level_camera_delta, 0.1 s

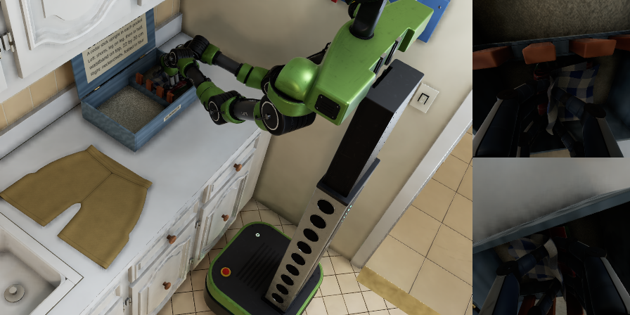R -17 1467 1642, -7 99 8, 65 10 -75, 2, tips 0 -9 144, 12 11 145, -12 9 145. L -65 1467 1584, 1 99 15, -71 -10 70, 1, tips 0 9 144, 12 -10 145, -12 -9 146. Base. Camera 1539, 12 77 63, 99 -15 0

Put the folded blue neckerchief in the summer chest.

R505501495500500500519t500488501i500509501m500511501 L506501496500500500519t500513502i500490501m500489501
